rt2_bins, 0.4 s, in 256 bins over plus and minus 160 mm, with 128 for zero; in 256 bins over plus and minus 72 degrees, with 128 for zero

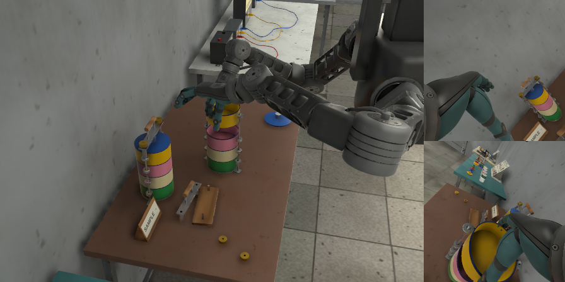R 504 -221 264, 2 -3 -100, 53 85 -2, 96, tips 16 -20 119, 21 113 119, 4 112 122, -12 109 121. L 550 158 475, 41 -8 -91, -82 40 -41, 96, tips 15 12 123, 21 -106 124, 4 -106 125, -13 -107 122. Base. Camera 430 1193 1125, 7 -81 -58, -100 -8 -1

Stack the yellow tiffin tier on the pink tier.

0 128 128 122 128 128 128 0 128 128 128 128 128 128 128 128 128 128 128 128 128 128 128 128 128 128 0 128 128 128 128 128 128 128 128 128 128 128 128 128 128 128
